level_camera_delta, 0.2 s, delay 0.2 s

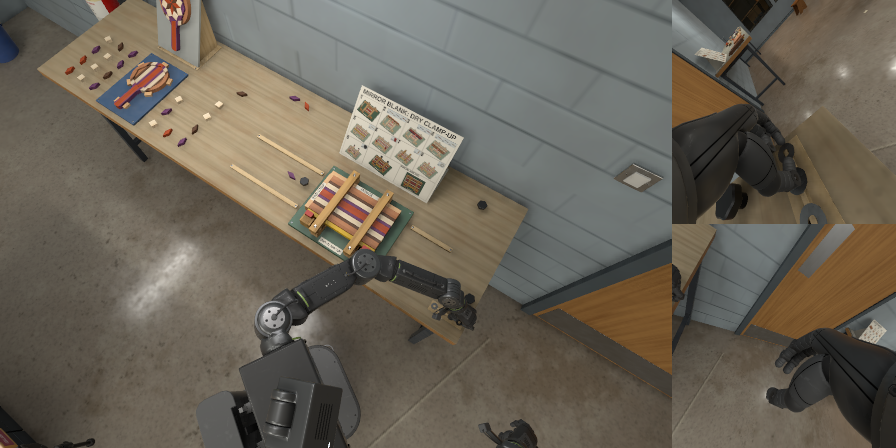R 447 1125 -107, -1 100 0, 91 1 42, 27, tips 12 20 104, 20 59 105, 5 59 105, -8 34 56, -18 33 50. L 423 1349 206, 0 100 0, -83 0 56, 10, tips 14 -23 91, 14 -55 92, 5 -37 62, -8 -34 55, -18 -33 49. Base. Camera 1355, 0 92 39, 100 0 0

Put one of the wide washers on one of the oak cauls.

R500500500500500500499t500500500r500500500l500500500 L500501500500500500490t501497498i501504498m500500496r500500498l501499497 B500500500
